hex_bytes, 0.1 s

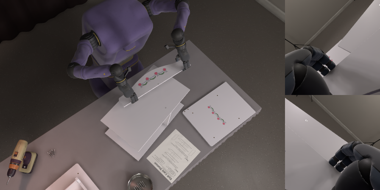R -45 1341 664, 1 100 0, 59 0 -80, 63, tips 18 -3 106, 26 76 107, 7 76 107. L 265 1342 890, -1 100 1, -59 -1 81, 62, tips 17 -2 106, 26 -79 107, 7 -79 107. Camera 1641, 2 89 45, 100 -2 0

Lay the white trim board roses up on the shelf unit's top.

71C8CC81A7FF8057C16B08008008008008008008008008008DE79681D7F18077B26EE800800800800800800800800800
